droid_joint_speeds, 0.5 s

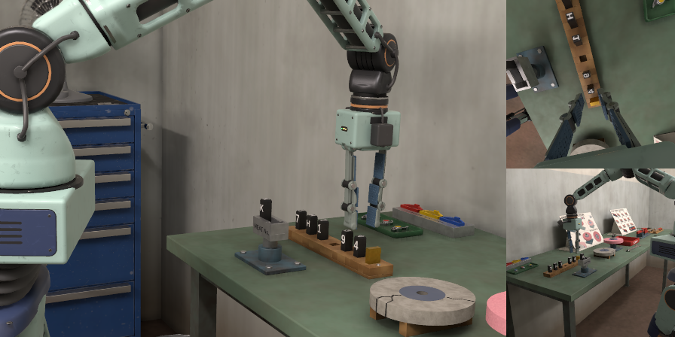R joints -11 56 35 76 -34 59 -62, 538 312 945, -1 -1 -100, 91 41 -1, 34. Torso joints 433. Base. Camera 257 -1061 1287, 6 98 -19, 100 -6 3

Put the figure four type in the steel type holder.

[0.00, 0.02, -0.01, -0.01, -0.01, -0.01, 0.00, 0.75, 0.000, 0.000, 0.000, 0.000]
